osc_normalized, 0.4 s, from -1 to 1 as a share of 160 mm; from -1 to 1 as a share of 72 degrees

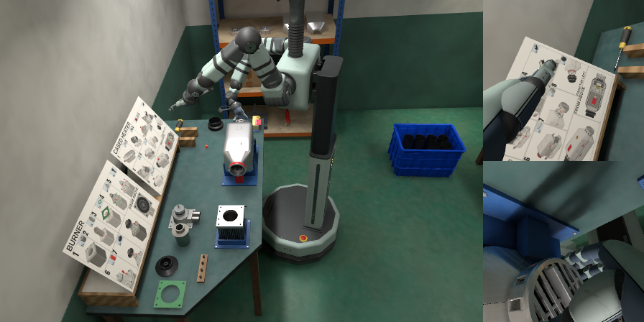R 334 40 899, -31 95 5, -63 -16 -76, 79, tips 9 -8 104, 19 82 106, 5 85 105, -10 82 102. L 454 330 1152, -1 0 -100, -97 25 1, 22, tips 47 -87 62, 22 -119 84, 4 -126 89, -15 -121 82. Base. Camera -286 1430 2060, 30 -67 -68, -93 -35 -7

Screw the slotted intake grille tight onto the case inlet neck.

[0.001, 0.002, -0.002, 0.000, 0.000, 0.000, -1.00, -0.054, -0.166, -0.018, 0.015, 0.092, -0.010, 0.010, 0.070, -0.001, 0.003, 0.045, -0.002, -0.002, 0.000, 0.001, 0.000, 0.000, 0.000, 0.44, 0.000, 0.000, 0.000, 0.000, 0.000, 0.000, 0.000, 0.000, 0.000, 0.000, 0.000, 0.000, 0.000, 0.000, 0.000]
